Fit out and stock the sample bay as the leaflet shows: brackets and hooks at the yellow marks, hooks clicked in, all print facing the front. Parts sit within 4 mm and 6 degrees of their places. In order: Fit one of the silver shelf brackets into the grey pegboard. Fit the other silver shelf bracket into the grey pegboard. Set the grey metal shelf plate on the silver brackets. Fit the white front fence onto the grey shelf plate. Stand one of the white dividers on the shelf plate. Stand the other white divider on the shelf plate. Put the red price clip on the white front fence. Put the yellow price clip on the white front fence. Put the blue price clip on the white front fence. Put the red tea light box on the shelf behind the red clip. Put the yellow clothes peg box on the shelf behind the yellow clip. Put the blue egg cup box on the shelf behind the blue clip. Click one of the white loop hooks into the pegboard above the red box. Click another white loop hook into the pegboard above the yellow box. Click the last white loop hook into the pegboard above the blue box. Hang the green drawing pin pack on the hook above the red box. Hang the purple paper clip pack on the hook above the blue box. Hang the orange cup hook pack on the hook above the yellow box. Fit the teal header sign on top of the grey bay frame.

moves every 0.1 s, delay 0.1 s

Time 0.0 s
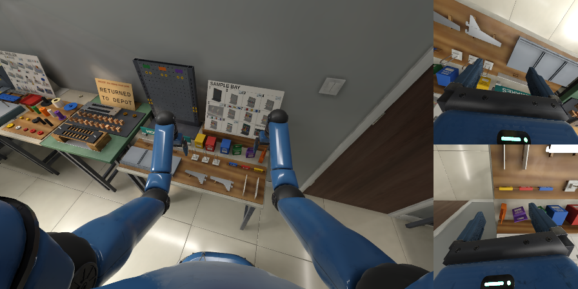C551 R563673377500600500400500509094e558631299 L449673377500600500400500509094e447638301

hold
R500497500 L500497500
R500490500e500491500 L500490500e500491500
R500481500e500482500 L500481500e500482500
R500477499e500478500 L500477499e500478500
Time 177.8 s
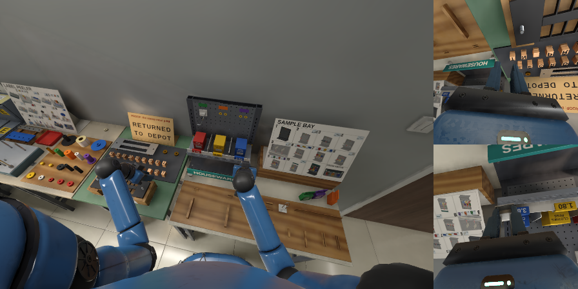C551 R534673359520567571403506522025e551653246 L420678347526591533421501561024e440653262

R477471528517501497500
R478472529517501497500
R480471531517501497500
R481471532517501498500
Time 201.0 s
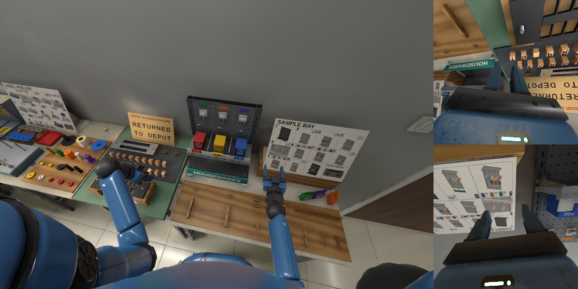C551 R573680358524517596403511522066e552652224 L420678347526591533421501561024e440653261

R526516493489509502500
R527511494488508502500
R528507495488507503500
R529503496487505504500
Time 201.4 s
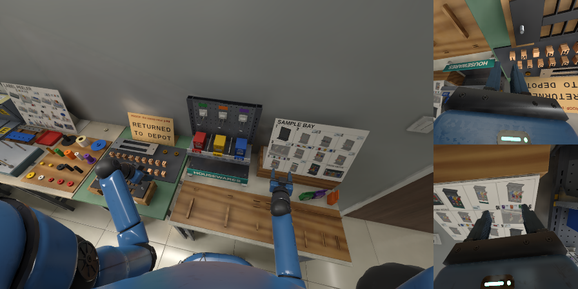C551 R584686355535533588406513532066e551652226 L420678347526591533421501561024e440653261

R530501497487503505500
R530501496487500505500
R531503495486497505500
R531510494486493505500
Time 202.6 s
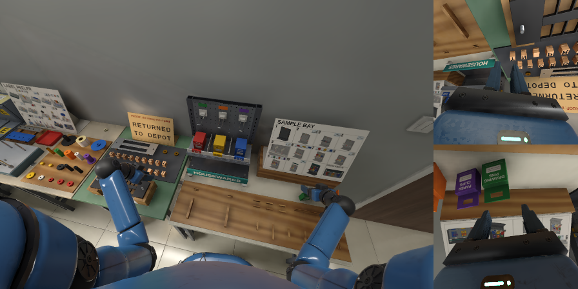C551 R621703341502576565400503499066e562653248 L420678347526591533421501561024e440653261

R504503496500498501500
R502501498499499500500
R502500498499499500500
hold
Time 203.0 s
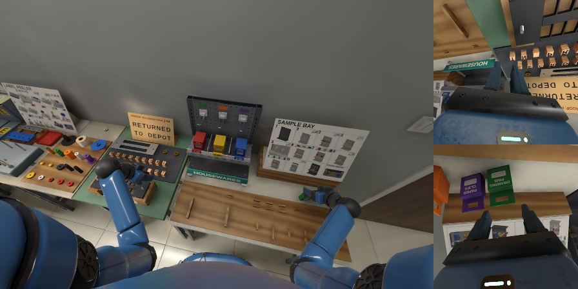C551 R624704339497577564400501494066e565652250 L420678347526591533421501561024e440653261

R501501499
hold
hold
hold
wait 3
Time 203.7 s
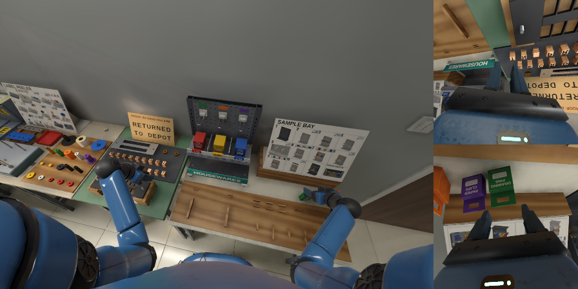C551 R624705339497577564400501494066e565652250 L420678347526591533421501561024e440653261

hold
R499514498
R498527497500499501500
R498532498
R500531500
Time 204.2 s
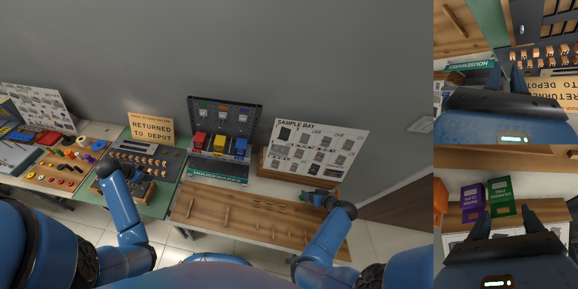C551 R623712338495577564400500493066e566652250 L420678347526591533421501561024e440653262

R500525500
R500518499
R500509499
R500502500
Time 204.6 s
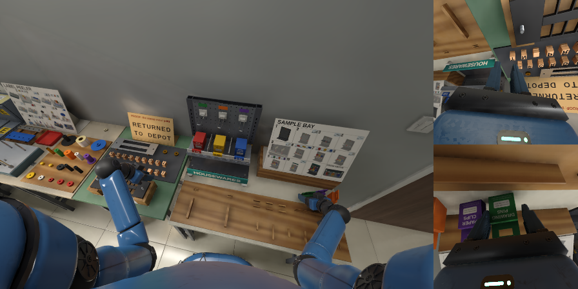C551 R623722338495576564400500493066e568652252 L420678347526591533421501561024e440653261

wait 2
R500500500500500500460
R500500500500500500460
R500500500500500500460
hold
R500499500500500500460
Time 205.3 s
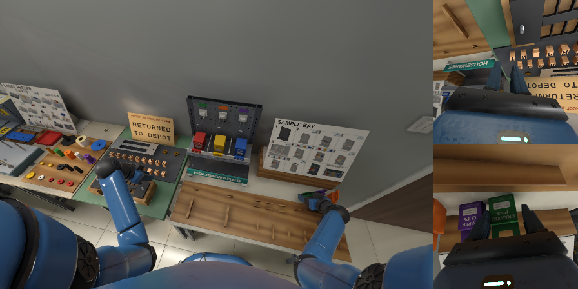C551 R623723338495577564400500493066e568651252 L420678347526591533421501561024e440653261

R500499500500501500490
R500500500500500500490
R500500499500500500490
R500499499500500500490
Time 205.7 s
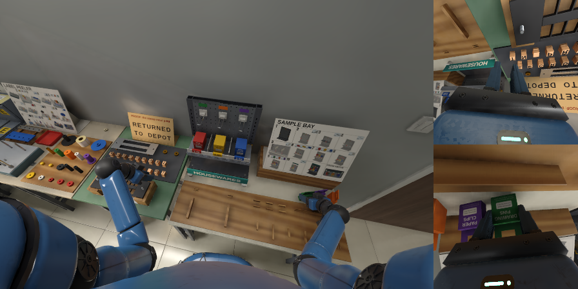C551 R623723338496577564400500494052e568651252 L420678347526591533421501561024e440653261

hold
hold
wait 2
R499488501
R495476502
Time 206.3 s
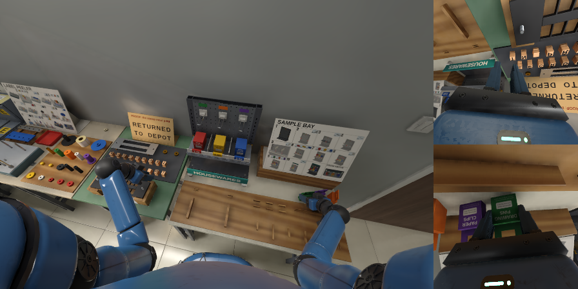C551 R623723338496577564400500493052e568652252 L420678347526591533421501561024e440653261

R480472505498499500500
R465472509496498501500
R456474511495498501500
R453478511495498501500
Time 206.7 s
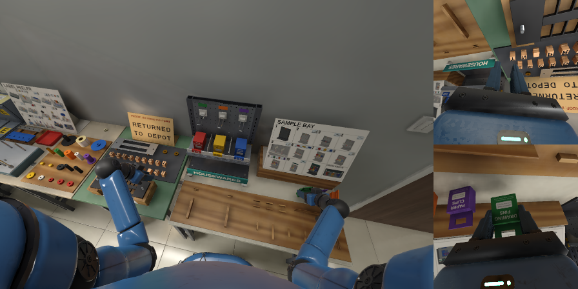C551 R617713340495578562400499493052e562653249 L420678347526591533421501561024e440653261

R452481510495498500500
R452482509495498500500
R452481509496499500500
R452480508496499500500
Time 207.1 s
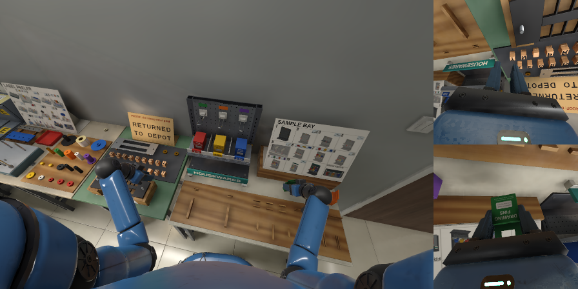C551 R594702345494584555400499490052e557653245 L420678347526591533421501561024e440653261

R453479508497499499500
R453479509497500499500
R453479509497501499500
R454478510498502499500
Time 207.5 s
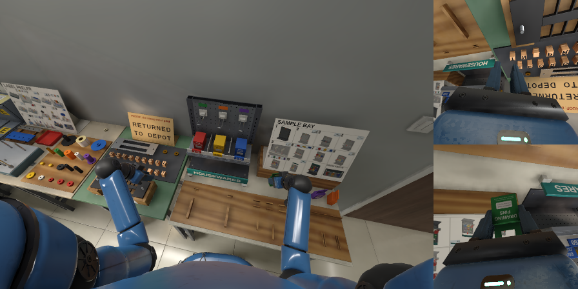C551 R573693349495586550400500490052e555653244 L420678347526591533421501561024e440653262

R454477510499503499500
R454476510499503500500
R454477511500504500500
R454477512501505499500
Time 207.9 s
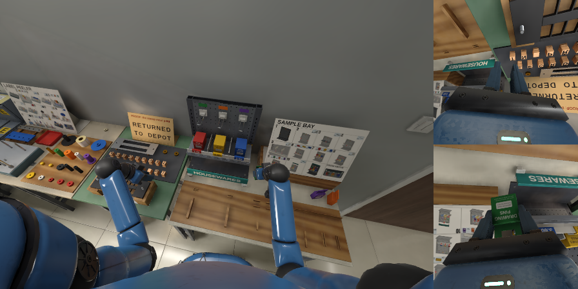C551 R553683353499588548400502495052e554653248 L420678347526591533421501561024e440653261

R454478512501505500500
R454478513501505500500
R455479515502505500500
R455479517503505501500
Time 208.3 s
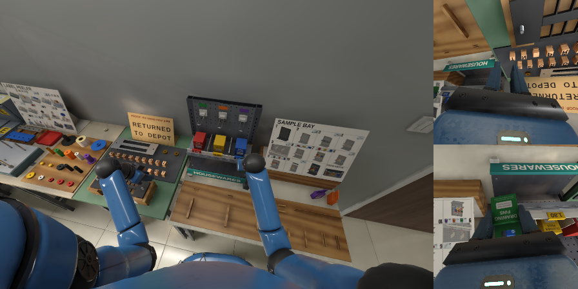C551 R533674359504587549400503503052e549651258 L420678347526591533421501561024e440653261

R455480519504505501500
R455481520504505501500
R456481522504505501500
R457481524504504500500
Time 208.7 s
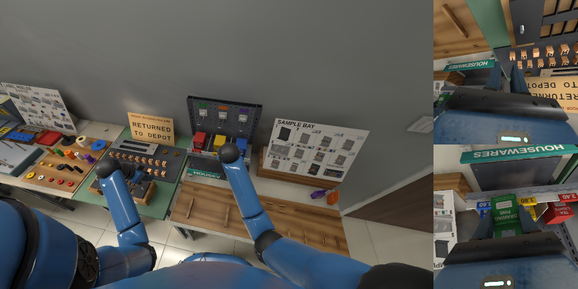C551 R513665368508584553401502512052e539647270 L420678347526591533421501561024e440653261

R458480525505504500500
R459479526505504500500
R459479525505503500500
R462479523505502500500
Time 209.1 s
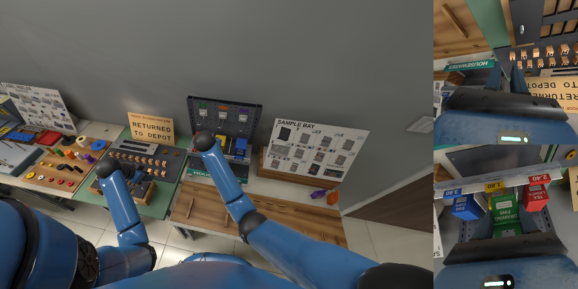C551 R496658378511581558402501518052e527638282 L420678347526591533421501561024e440653261

R472483517504501500500
R482488510
R490492506501500501500
R494495503
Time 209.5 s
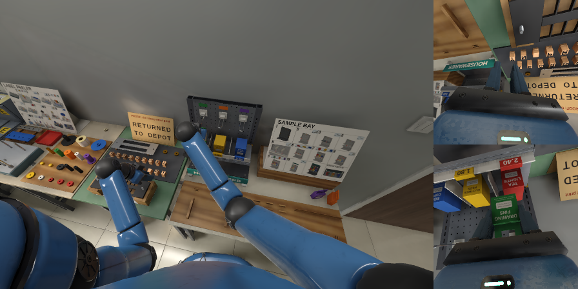C551 R482649387514577562402500521052e518630290 L420678347526591533421501561024e441653261

R496497502501500500500
R497498501
hold
R499499500
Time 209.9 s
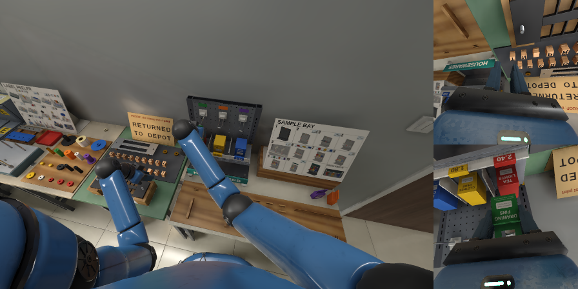C551 R479648389513577563402500521052e516628291 L420678347526591533421501561024e440653261

hold
hold
R501500500
hold
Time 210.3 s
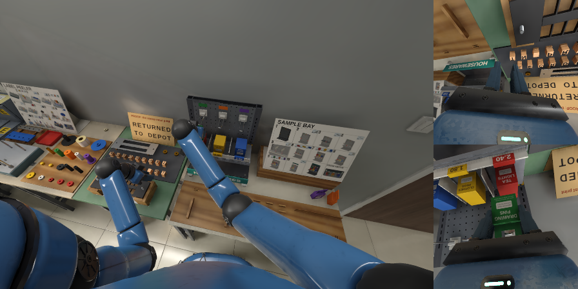C551 R479648389513577563402500521052e516628291 L420678347526591533421501561024e440653261

hold
hold
R502500506501501500500
R504501513
R505500517
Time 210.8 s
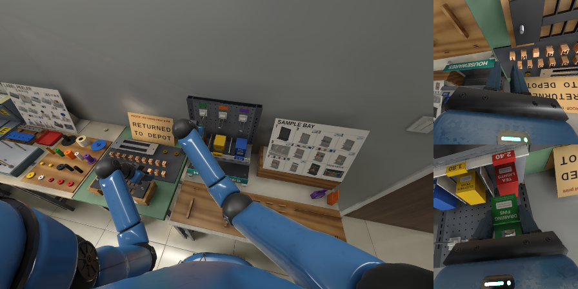C551 R480648391514576563402500522052e516628291 L420678347526591533421501561024e440653262

R504500518
R504500518
R504499518
R503501513
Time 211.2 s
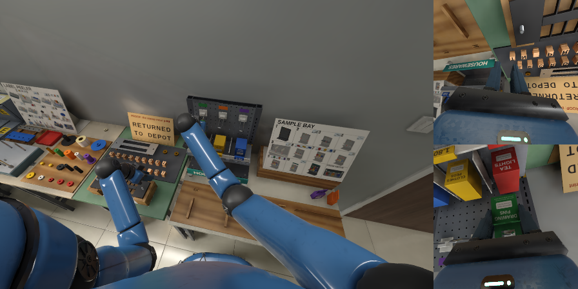C551 R482648399514576563402500522052e516623296 L420678347526591533421501561024e440653261

R502502507
R501502502
hold
hold
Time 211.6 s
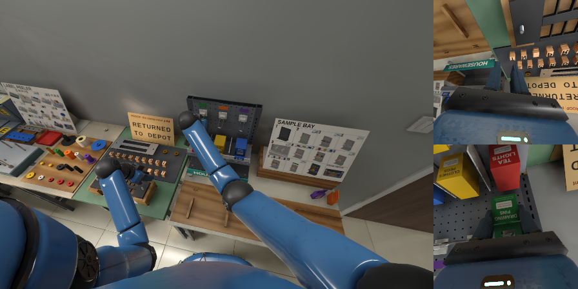C551 R482649402514576563402500522052e516621299 L420678347526591533421501561024e440653261

hold
R500499500500501500514
hold
hold
hold
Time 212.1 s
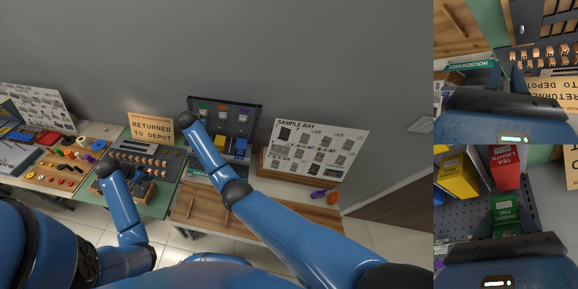C551 R482649402514576563403500523052e516621299 L420678347526591533421501561024e440653261

hold
hold
R500500500
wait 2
R497498488
R496498475
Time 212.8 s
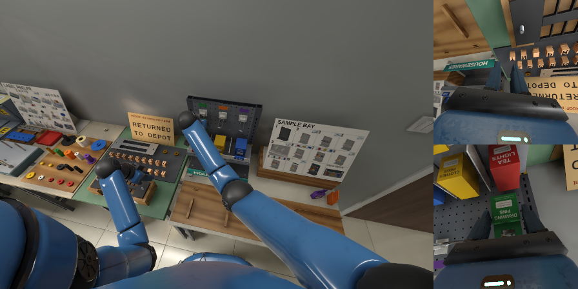C551 R482649402515576563403500523066e516621299 L420678347526591533421501561024e440653261

R500499467499499500500
R508502465498499500500
R524508471496498499500
R539514478495497499500
